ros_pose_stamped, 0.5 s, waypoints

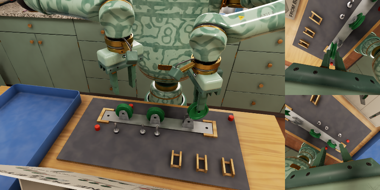R 445 -92 183, -1 0 -100, 74 -67 -1, 44. L 434 126 138, -4 4 -100, -93 -37 3, 15. Base. Camera 894 58 522, -76 -16 -62, -19 98 -2
right_pose: {position: {x: 0.4454, y: -0.0916, z: 0.1826}, orientation: {x: -0.915, y: -0.403, z: 0.003, w: 0.002}}
right_gripper: {position: 0.0440}
left_pose: {position: {x: 0.4345, y: 0.1255, z: 0.1383}, orientation: {x: -0.826, y: 0.563, z: 0.030, w: 0.004}}
left_gripper: {position: 0.0154}
base: {forward: 0.0000, left: 0.0000, turn_left: 0.000}

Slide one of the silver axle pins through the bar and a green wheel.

right_pose: {position: {x: 0.4611, y: -0.0368, z: 0.0929}, orientation: {x: -0.862, y: -0.507, z: -0.001, w: 0.001}}
left_pose: {position: {x: 0.4102, y: 0.1090, z: 0.1252}, orientation: {x: -0.708, y: 0.706, z: -0.017, w: -0.022}}
left_gripper: {position: 0.0000}
base: {forward: 0.0000, left: -0.0002, turn_left: 0.000}
